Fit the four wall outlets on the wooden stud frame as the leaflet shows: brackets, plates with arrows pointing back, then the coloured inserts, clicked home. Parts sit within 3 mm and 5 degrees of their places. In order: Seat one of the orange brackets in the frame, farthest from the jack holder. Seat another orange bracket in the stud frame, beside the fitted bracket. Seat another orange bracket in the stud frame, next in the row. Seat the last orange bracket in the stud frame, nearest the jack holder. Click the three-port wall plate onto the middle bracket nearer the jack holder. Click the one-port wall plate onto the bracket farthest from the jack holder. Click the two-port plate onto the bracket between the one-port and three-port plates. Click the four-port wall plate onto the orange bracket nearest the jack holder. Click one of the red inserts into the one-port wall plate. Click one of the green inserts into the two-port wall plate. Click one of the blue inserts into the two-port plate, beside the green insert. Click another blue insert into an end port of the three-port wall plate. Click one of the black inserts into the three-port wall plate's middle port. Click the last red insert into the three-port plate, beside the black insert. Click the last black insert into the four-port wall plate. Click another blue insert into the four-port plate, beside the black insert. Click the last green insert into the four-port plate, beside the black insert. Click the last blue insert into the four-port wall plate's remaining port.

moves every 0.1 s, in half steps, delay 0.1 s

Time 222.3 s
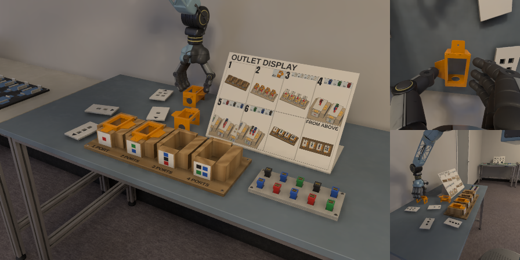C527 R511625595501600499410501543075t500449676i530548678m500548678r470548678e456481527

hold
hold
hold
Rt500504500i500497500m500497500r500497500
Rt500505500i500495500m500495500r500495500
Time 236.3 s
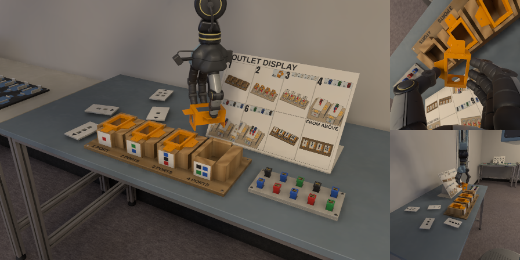C527 R520599484501600498464502593063t500454676i530540678m500540678r470541678e486419484

R520512439500420500500e545506424
R519520447500432500500e541516438
R512526461500450500500
R507526477500470500500
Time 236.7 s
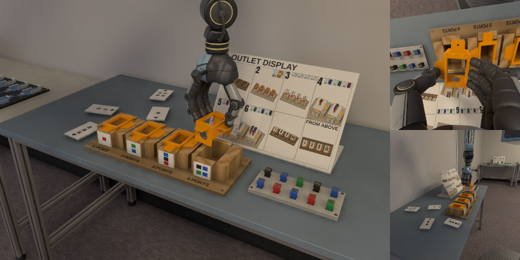C527 R524602472501600499419502559063t500454676i530540678m500540678r470541678e496420468

R503518490500484500500
R500508496
hold
hold
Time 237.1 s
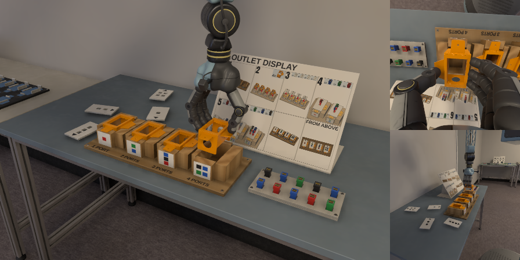C527 R524606469501600499414502550063t500454676i530540678m500540678r470541678e499424464

hold
R500504500499500497500
R499508502498500495500
R499516502498500495500
R499522502
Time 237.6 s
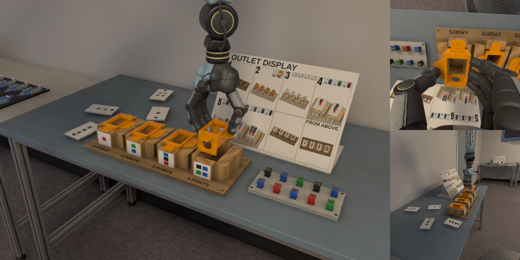C527 R524607469503600499414504550063t500454676i530540678m500540678r470541678e499424466

R500534500499500497500
R500542500
R497542501
R500538500
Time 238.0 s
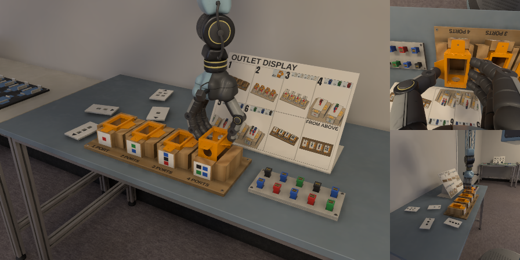C527 R525614470505600498414506550063t500454676i530540678m500540678r470541678e500431468

R500528500
R498516499
hold
R500500500
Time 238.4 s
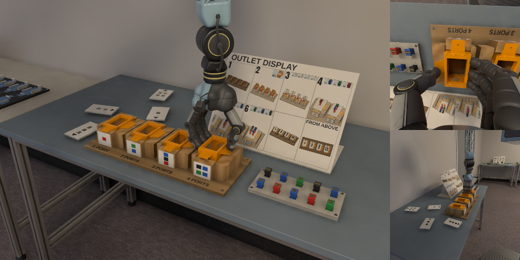C527 R524620470505600498414506550063t500454676i530540678m500540678r470541678e502437469

R500500500
hold
Rt500512498i500495499m500494499r500494499
Rt500504500i500498500m500498500r500498500
Rt500499500i500501500m500501500r500501500
hold
Rt500499500i500501500m500501500r500501500
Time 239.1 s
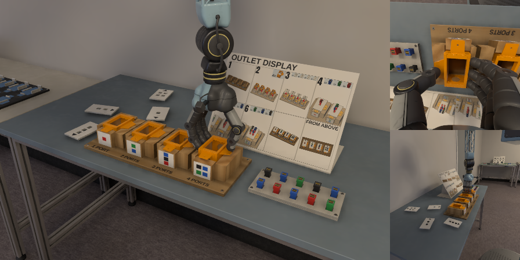C527 R524620470505600498414506550064t500454676i530541678m500541678r470541678e502437469

Rt500498500i500503500m500503500r500503500
Rt500495500i500507500m500507500r500507500
hold
Rt500497500
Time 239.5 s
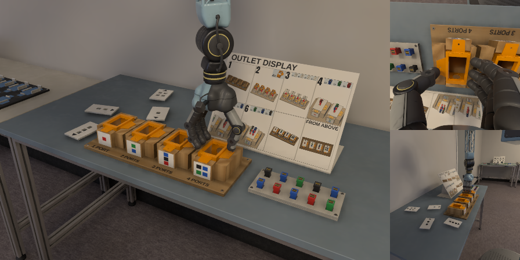C527 R524620470505600498414506550069t500452676i530544678m500544678r470544678e502437469

hold
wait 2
R500494500t500497500i500504500m500504500r500504500
R497486501500502500500t500495500i500506500m500506500r500505500
R486478507500512500500
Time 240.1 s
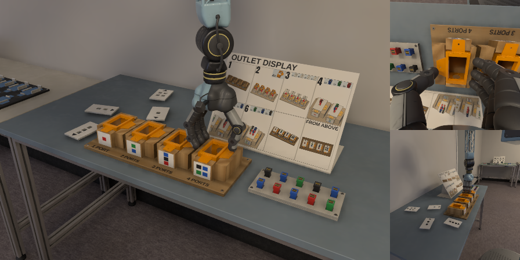C527 R524620470505600498414506550077t500449676i530549678m500549678r470549678e502436469

R471472515500524500500
R444474529500544500500
R424482539499564502500r500501500
R408490549501578503500
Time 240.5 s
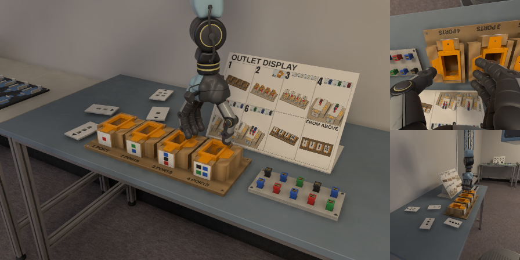C527 R518614473505600497425505566085t500445676i530553678m500553678r470553678e498431473

R397498553502586501500
R394500551502588501500
R394500551502588501500e480498528
R394500551502588501500e492504512
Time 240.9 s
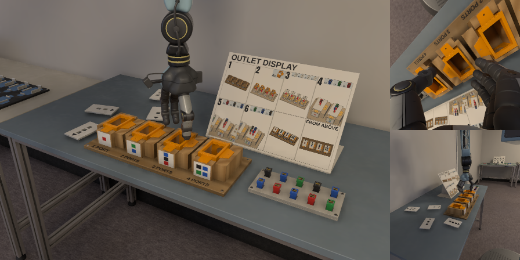C527 R496613484502600496478504597086t500445676i530554678m500554678r470553678e491429484

R394502551501586503500e511512492
R395502552502586501500e530526470
R395502552502588501500e544538454
R399500549504584502500
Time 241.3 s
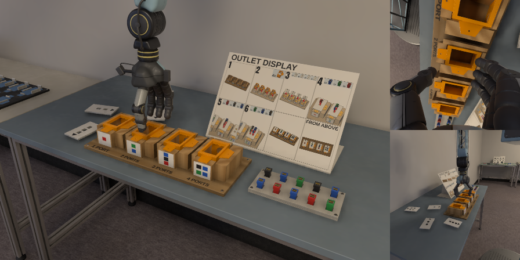C527 R473614495500600496543503590086t500445676i530554678m500554678r470553678e492431483

R406500548504578500500
R409500547503574499500
R410500545503574499500e529574481
R410502544503574499500e523580489
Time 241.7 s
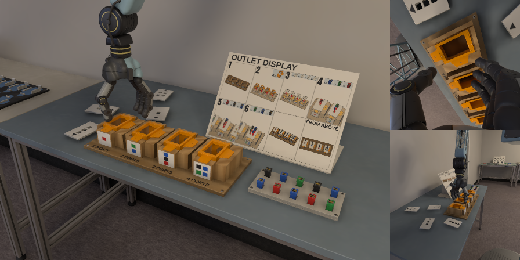C527 R452613506499600498587502549086t500445676i530554678m500554678r470553678e500443476

R413502543503574499500e513584502
R412504545503572499500e506586510
R410514546501572498500e499596520
R410526544500574500500
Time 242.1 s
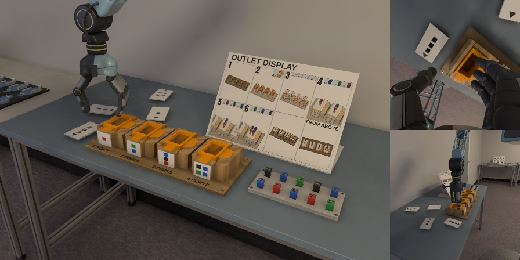C527 R433614515499600500600501495086t500445676i530554678m500554678r470553678e503461477

R422542538500564500500
R440554529501548498500
R461552517503530499500e482582514
R480540508503516499500e493554501
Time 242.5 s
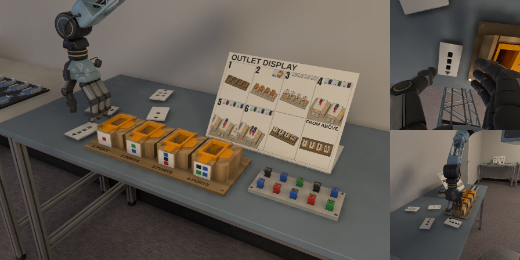C527 R417622523500600499587499450086t500445676i530554678m500554678r470553678e499483484

R495522502e496528498
hold
hold
hold
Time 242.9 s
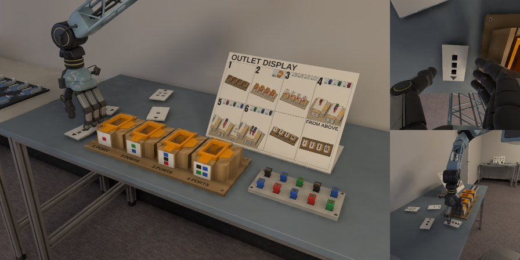C527 R414628525500600500583500444086t500445676i530554678m500554678r470553678e498490484

R499510502
R499524502500502500500
R498538504
R498544504
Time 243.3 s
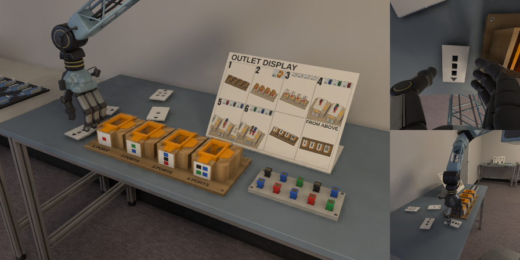C527 R414630525500600500583500444086t500445676i530554678m500554678r470553678e498492484

R499536502
R500520500
R500508500
hold
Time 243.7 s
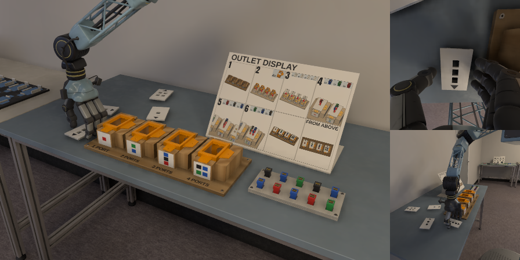C527 R414637525500600500583500444086t500445676i530554678m500554678r470553678e496497485

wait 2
Rt500503500i500497500m500497500r500497500
Rt500504500i500495500m500495500r500495500
Rt500504500
Rt500504500i500495500m500495500r500495500
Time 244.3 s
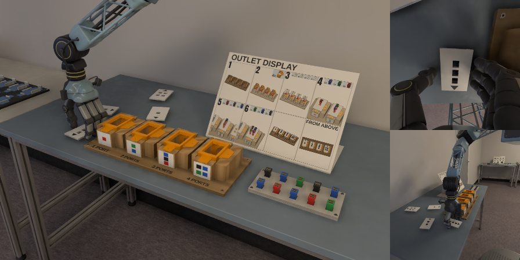C527 R414638525500600500582500443080t500447676i530550678m500550678r470550678e496497485

Rt500504500i500495500m500495500r500495500
Rt500505500i500495500m500495500r500495500
Rt500505500i500495500m500495500r500495500
Rt500505500i500495500m500495500r500495500
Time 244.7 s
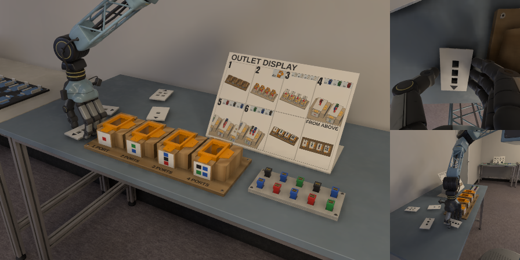C527 R414638525500600500582500443070t500451676i530545678m500545678r470545678e496497485

Rt500500499i500495500m500495500r500495500
Rt500501500i500499500m500499500r500499500
Rt500507498i500498499m500498499r500498499
Rt500514498i500496499m500496499r500496499
Rt500516498i500494499m500494499r500494499
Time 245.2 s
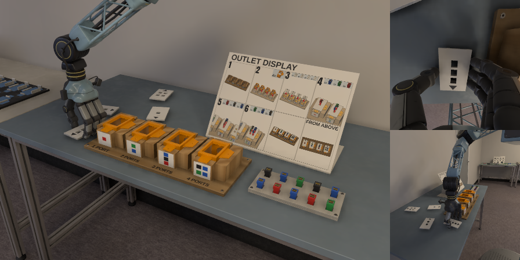C527 R414638525500600500582500443067t500452676i530542678m500542678r470542678e496497485

Ri500493499m500493499r500493499
R500496500t500515498i500492499m500492499r500492499
R500490500
R503474499500498500500e509486491
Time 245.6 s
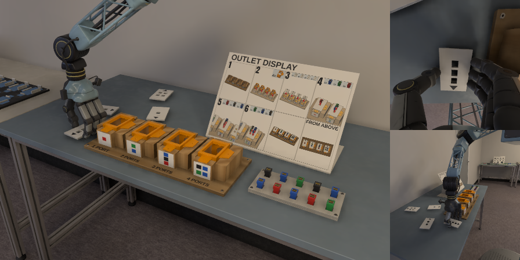C527 R414637525500600500582500443065t500454676i530542678m500542678r470542678e496497485

R504452497500496500500e513466491
R512430493500486500500e515434496
R526416488500472500500e519406493
R543420480499454502500
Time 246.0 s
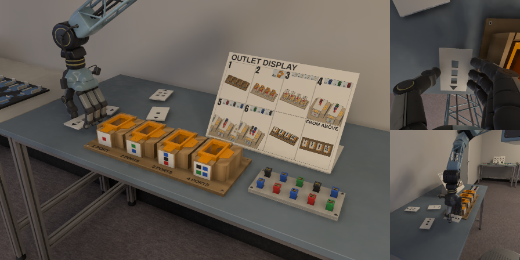C527 R416626524501600500587500450065t500454676i530542678m500542678r470542678e498489484

R560438471499436502500
R569460467499426502500
R572480466497422501500e501404489
R572492466498422499500e497420492
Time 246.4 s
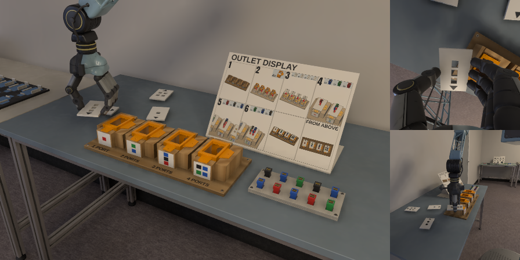C527 R429614518500600501600500496065t500454676i530542678m500542678r470542678e501465481

R573498464500420500500e490426498
R575498463499418502500e482424505
R577498464497418501500e477428511
R579498465498416499500e471432519
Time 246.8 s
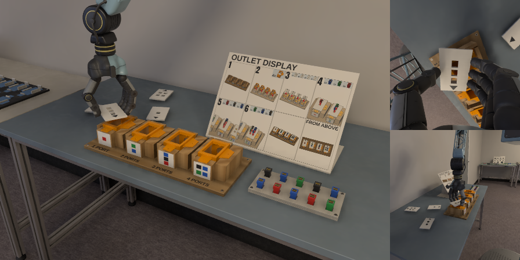C527 R445613510499600500584500554065t500454676i530542678m500542678r470542678e500448480

R581500461500412500500
R581500461500410500500
R583498460498412499500
R582498462498412499500
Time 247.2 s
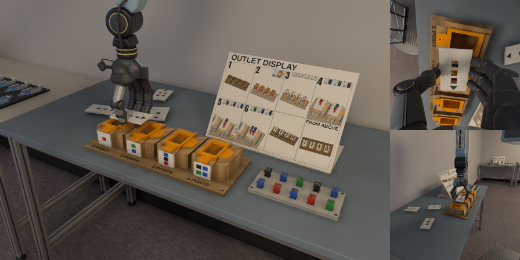C527 R462613502499600500532500595065t500454676i530542678m500542678r470542678e493435484

R581500461498410499500
R582500459498410499500
R584500458498412499500
R581500461501412498500
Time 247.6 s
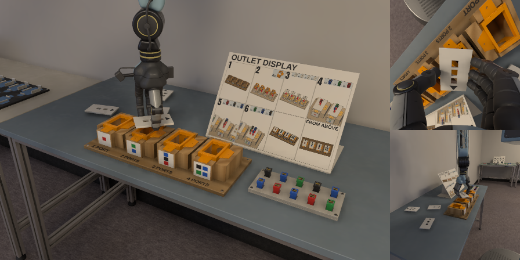C527 R480613493500600500465500594065t500454676i530542678m500542678r470542678e488429488

R574504465501418498500
R567508466498430499500
R549510477498448499500
R531508486499468497500
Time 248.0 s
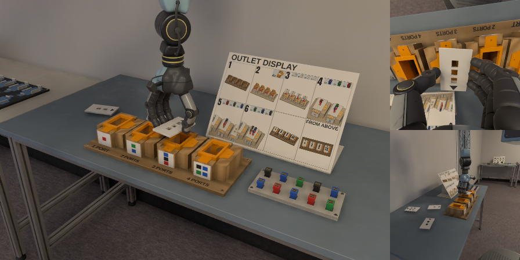C527 R496614486500600499419500559065t500454676i530542678m500542678r470542678e492429483

R514506493499484497500
R504502497
hold
hold
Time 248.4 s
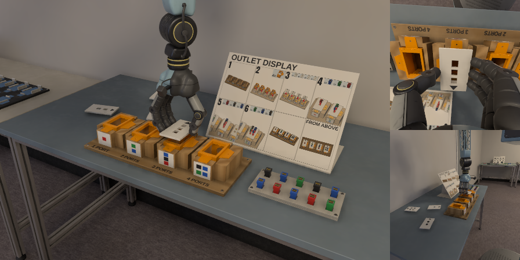C527 R498616485501600499413501550065t500454676i530542678m500542678r470542678e493431482

R499506502502500501500
R498514504502498501500
R498518504
R499518502
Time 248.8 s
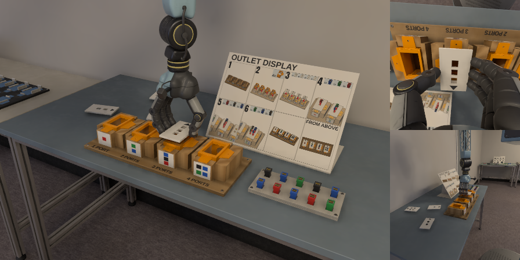C527 R498617485501600500413501549065t500454676i530542678m500542678r470542678e494432482

R500516500
R500514500
R500508500
R500504500
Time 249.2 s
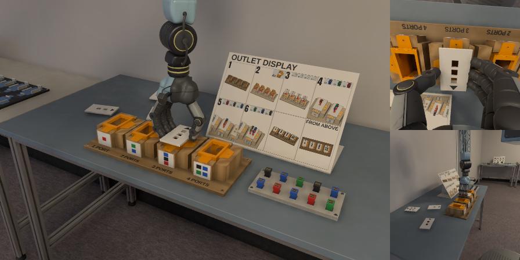C527 R498621485501600500413501549065t500454676i530542678m500542678r470542678e495436483

R500502500
hold
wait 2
Rt500507499i500496499m500496499r500496499
Rt500501500i500500501m500499500r500499500
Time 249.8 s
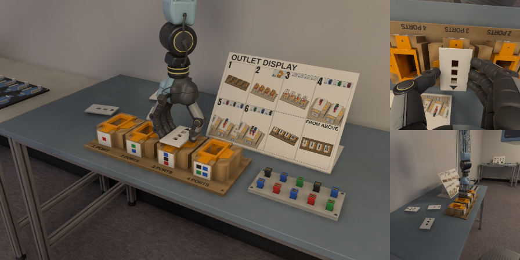C527 R498621485501600500413501549065t500454676i530542678m500542678r470542678e495437483

Rt500499500i500501500m500501500r500501500
hold
Rt500499500i500501500m500501500r500501500
Ri500501500m500502500r500502500
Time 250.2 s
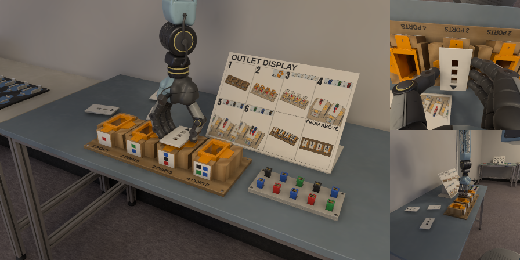C527 R498621485501600500413501549068t500452676i530544678m500544678r470543678e495437483

Rt500495500i500505500m500506500r500505500
Rt500493500i500507500m500507500r500508500
Rt500495500m500506500
hold
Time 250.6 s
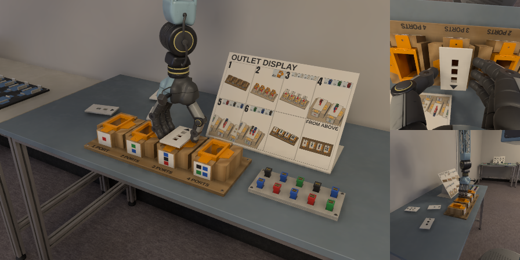C527 R498621485501600500413501549079t500448676i530549678m500549678r470549678e495437483

hold
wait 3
R500482500
R504468497
R522470486498500495500
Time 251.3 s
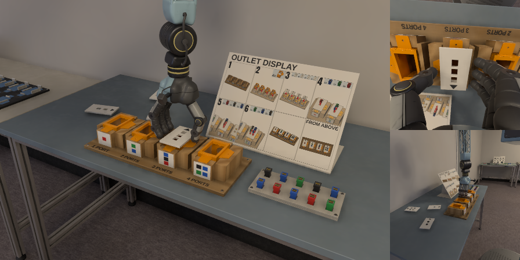C527 R498620485501600500413501549081t500447676i530551678m500551678r470551678e494435482

R542482471494500490500
R555492469492502489500
R551498471494502490500
R530510479
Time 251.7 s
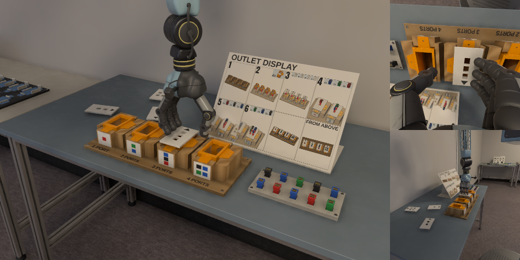C527 R506615481506600497413507550082t500447676i530551678m500551678r470552678e492431484

R511520492e508522502
R502524501e507524503
R500520500e505520504
R500520500e498520513
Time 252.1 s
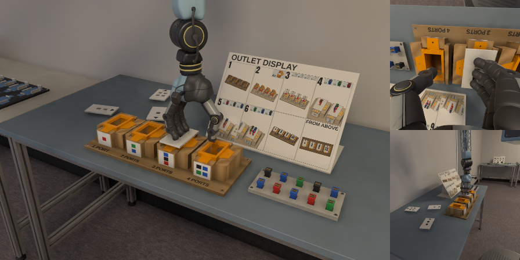C527 R510618478508600496414509550082t500446676i530550678m500551678r470551677e494434483

R502518501i500502501e494518517
Ri500503501e491518523
Rr500503502
hold
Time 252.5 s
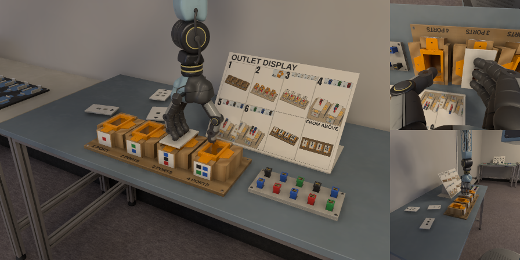C527 R510618478506600497413507550082t500446676i530550677m500551678r470550677e495434481

Rt500499500i500505502m500501500r500504502
R500508500t500498500i500506502m500502500r500506502
R498500504495502493500i500507502
R494488513496510494500r500505501
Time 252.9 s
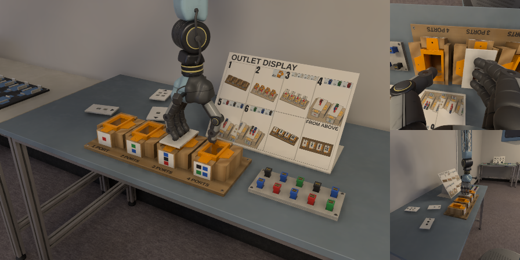C527 R510618478506600497413507550083t500446676i530551678m500552678r470552678e495434480

R488478525497522496500i500505500r500505500
R481478544498542499500i500500499r500500499
R475488566500562500500i500497499r500498499
R467498584500578500500
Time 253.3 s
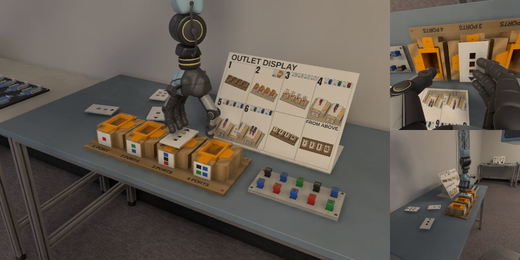C527 R508614483507600495424509564085t500445676i530557679m500553678r470556679e489431488

R463506591500586500500r500498500e420516599
R463508595502590501500r500499500e413522598
R462510599504592500500e412526591
R463512596504590500500e411528584
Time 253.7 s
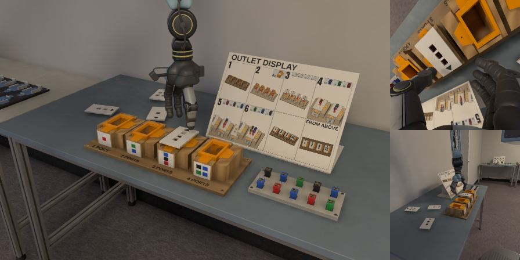C527 R501615502502600493476508597085t500445676i530554678m500553678r470554678e474433507

R464514589504586500500
R465514587503582499500
R467516584503580499500
R468518582504578497500
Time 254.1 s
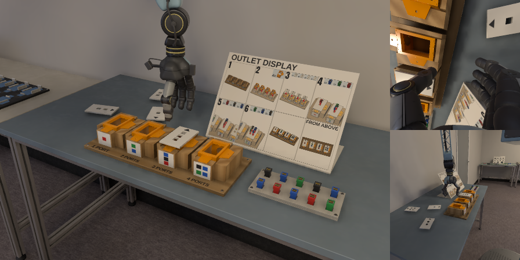C527 R492618522498600495540505591085t500445676i530554678m500553678r470554678e454440524

R470520577504574497500e423540545
R471518575504572497500
R470518572504568497500
R472518569502566496500
